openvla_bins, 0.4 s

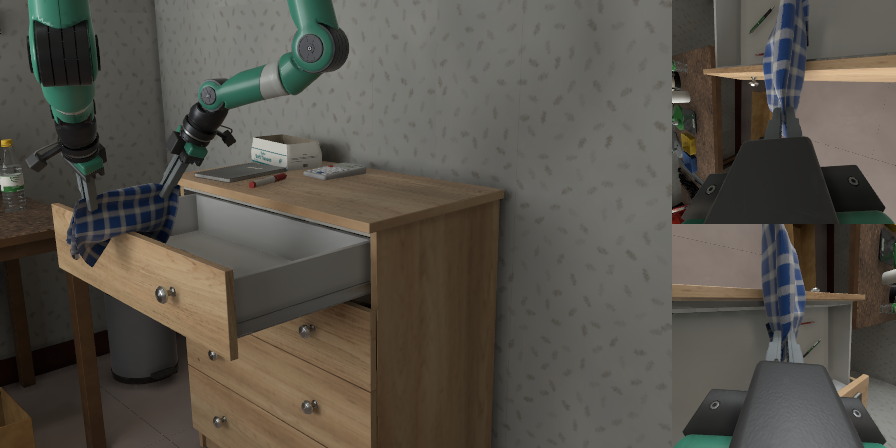R -359 -72 1486, -53 74 41, -46 -66 60, 7. L -479 -43 1382, -14 64 75, 70 60 -38, 6. Base. Camera 500, -2 -97 -25

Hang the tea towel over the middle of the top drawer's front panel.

132 172 131 103 122 114 18 137 174 136 113 144 107 18 128 128 128
